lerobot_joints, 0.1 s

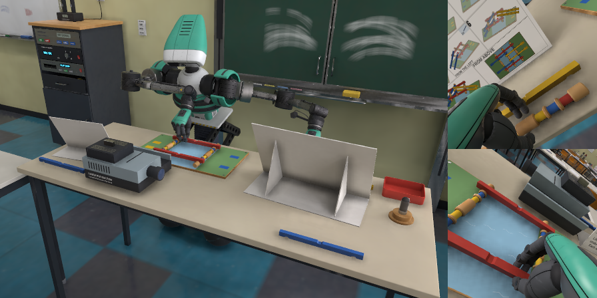R joints 117 -2 -92 103 62 -90 105, 433 179 30, -2 9 -100, 100 4 -1, 9, tips 14 33 124, 24 56 126, 6 57 125, -10 42 56, -22 42 51. L joints 127 119 -95 78 101 -69 -39, 320 725 11, 0 1 -100, -100 -9 0, 32, tips 15 -23 124, 24 -70 125, 6 -70 125, -10 -40 66, -21 -39 60. Torso joints 111. Base. Camera 1723 1121 715, -79 -45 -42, -50 86 2
{"right_j1.pos": 116.9, "right_j2.pos": -2.0, "right_j3.pos": -91.6, "right_j4.pos": 102.9, "right_j5.pos": 61.7, "right_j6.pos": -90.2, "right_j7.pos": 105.0, "right_grip.pos": 9, "right_thumb_x.pos": 14.2, "right_thumb_y.pos": 33.0, "right_thumb_z.pos": 124.5, "right_index_x.pos": 23.8, "right_index_y.pos": 56.0, "right_index_z.pos": 125.7, "right_middle_x.pos": 6.2, "right_middle_y.pos": 57.1, "right_middle_z.pos": 125.4, "right_ring_x.pos": -10.1, "right_ring_y.pos": 42.4, "right_ring_z.pos": 56.1, "right_little_x.pos": -21.8, "right_little_y.pos": 41.5, "right_little_z.pos": 50.7, "left_j1.pos": 127.2, "left_j2.pos": 118.7, "left_j3.pos": -95.1, "left_j4.pos": 77.6, "left_j5.pos": 100.6, "left_j6.pos": -69.2, "left_j7.pos": -38.8, "left_grip.pos": 33, "left_thumb_x.pos": 14.6, "left_thumb_y.pos": -23.5, "left_thumb_z.pos": 124.4, "left_index_x.pos": 23.6, "left_index_y.pos": -70.1, "left_index_z.pos": 125.4, "left_middle_x.pos": 6.3, "left_middle_y.pos": -70.2, "left_middle_z.pos": 125.3, "left_ring_x.pos": -9.5, "left_ring_y.pos": -39.9, "left_ring_z.pos": 65.5, "left_little_x.pos": -21.3, "left_little_y.pos": -39.1, "left_little_z.pos": 59.6, "t1.pos": 111.1, "forward.pos": 0.0, "left.pos": 0.0, "turn_left.pos": 0.0}

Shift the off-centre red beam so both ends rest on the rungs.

{"right_j1.pos": 116.8, "right_j2.pos": -2.1, "right_j3.pos": -91.6, "right_j4.pos": 102.8, "right_j5.pos": 61.7, "right_j6.pos": -90.2, "right_j7.pos": 104.9, "right_grip.pos": 0, "right_thumb_x.pos": 17.3, "right_thumb_y.pos": 54.6, "right_thumb_z.pos": 116.6, "right_index_x.pos": 21.2, "right_index_y.pos": 45.1, "right_index_z.pos": 122.0, "right_middle_x.pos": 5.6, "right_middle_y.pos": 48.0, "right_middle_z.pos": 121.2, "right_ring_x.pos": -10.6, "right_ring_y.pos": 41.9, "right_ring_z.pos": 56.7, "right_little_x.pos": -21.4, "right_little_y.pos": 41.5, "right_little_z.pos": 50.6, "left_j1.pos": 127.2, "left_j2.pos": 118.8, "left_j3.pos": -95.4, "left_j4.pos": 77.7, "left_j5.pos": 100.7, "left_j6.pos": -69.0, "left_j7.pos": -38.9, "left_grip.pos": 27, "left_thumb_x.pos": 15.6, "left_thumb_y.pos": -29.5, "left_thumb_z.pos": 123.4, "left_index_x.pos": 23.6, "left_index_y.pos": -67.6, "left_index_z.pos": 124.9, "left_middle_x.pos": 6.3, "left_middle_y.pos": -67.7, "left_middle_z.pos": 124.8, "left_ring_x.pos": -9.5, "left_ring_y.pos": -40.0, "left_ring_z.pos": 64.9, "left_little_x.pos": -20.8, "left_little_y.pos": -38.8, "left_little_z.pos": 59.7, "t1.pos": 111.0, "forward.pos": -0.2, "left.pos": -0.2, "turn_left.pos": 0.0}
